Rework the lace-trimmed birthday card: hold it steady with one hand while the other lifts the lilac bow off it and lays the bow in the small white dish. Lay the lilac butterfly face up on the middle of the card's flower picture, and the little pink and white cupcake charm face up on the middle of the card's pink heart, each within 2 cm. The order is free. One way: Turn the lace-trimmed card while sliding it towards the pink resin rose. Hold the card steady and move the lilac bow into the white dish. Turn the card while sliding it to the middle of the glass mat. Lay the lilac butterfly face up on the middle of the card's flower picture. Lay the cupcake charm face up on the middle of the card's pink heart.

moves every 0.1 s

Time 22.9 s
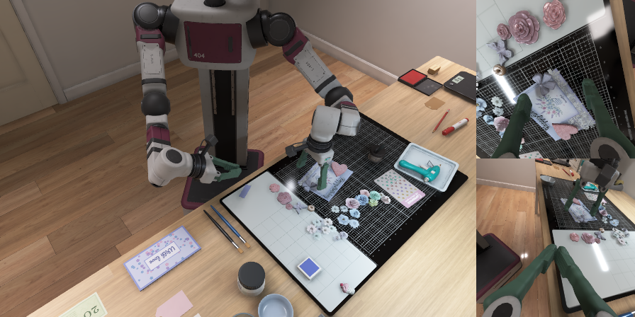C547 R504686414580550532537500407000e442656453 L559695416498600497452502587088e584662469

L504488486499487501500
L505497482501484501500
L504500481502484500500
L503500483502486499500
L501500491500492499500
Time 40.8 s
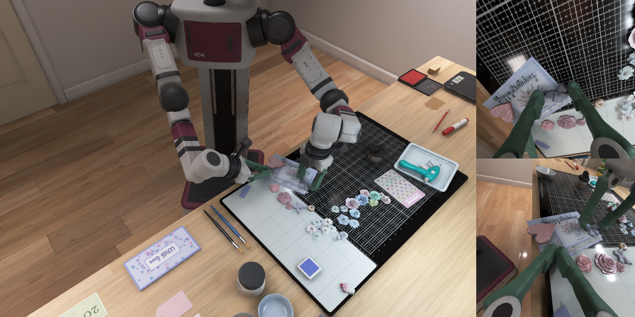C547 R527697422579553532539499408000e456651454 L556697413494600500557504418046e579663465

L500508499
hold
hold
L502502498
L502502497500500500491
hold
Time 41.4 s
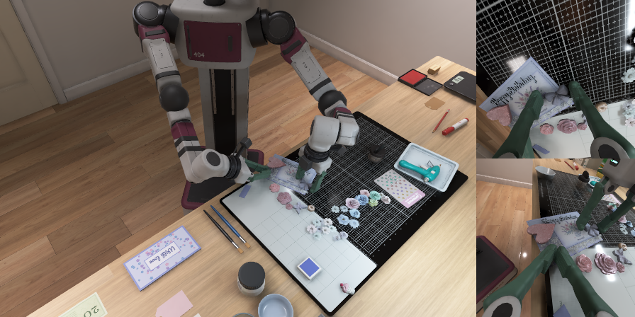C547 R527697422579553532539499408000e456651454 L556698413495600501558504418047e578664465

hold
hold
hold
hold
hold
hold
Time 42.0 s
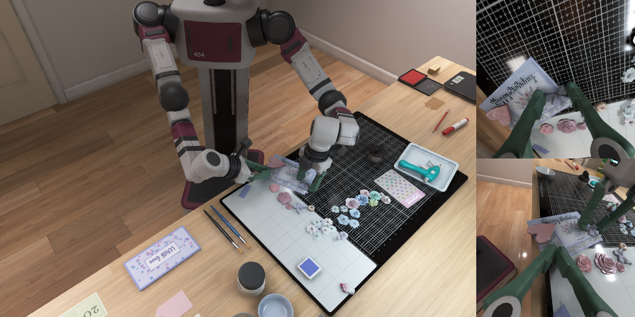C547 R527697422579553532538499408000e456651454 L556698413495600501558504418038e578663465

L502501498
L502498498
L501494499499500501500
L500491499499500502500
L500489499498500502500
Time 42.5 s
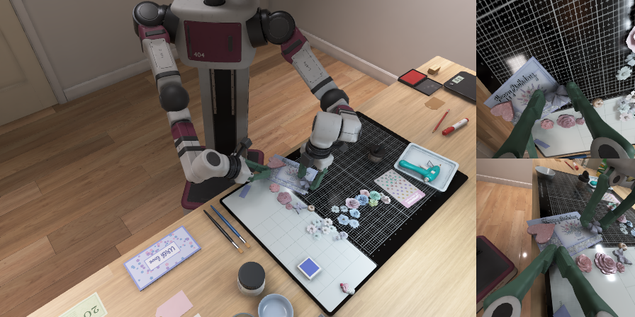C547 R527697422579553532539499408000e456651454 L556695413494600499558503418038e580662465

L501489498498500502500
L501493498
hold
hold
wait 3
L501503497
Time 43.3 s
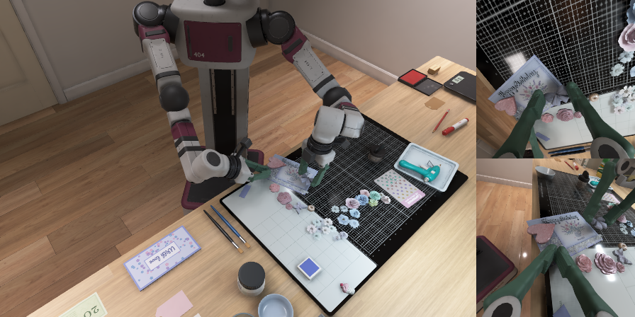C547 R527697422579553532539499408000e456651454 L557692413492600498558503418038e581660465

hold
hold
hold
R500505500e500499500 L500499499
R500499500e500493500 L500494499e500493501
R500490500e500486501 L501486498e500484501
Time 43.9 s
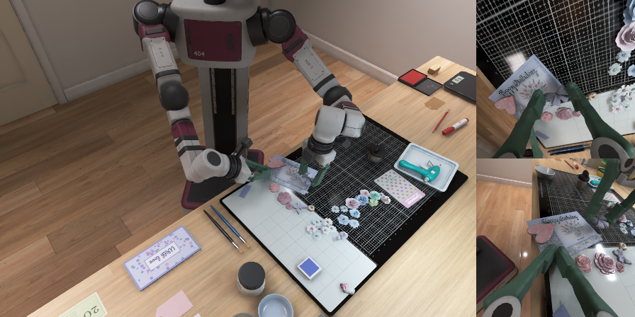C547 R527696422578553532538500408000e456650454 L557690412492600498558503418038e581659464

R500479501e499484502 L500478499e501478500
R499473502e498485503 L499473501e501476499
R499473501e498484503 L500474501e501477500
R499478500e499481501 L500478500e501479500
R500481500e500480500 L500481500e500480501
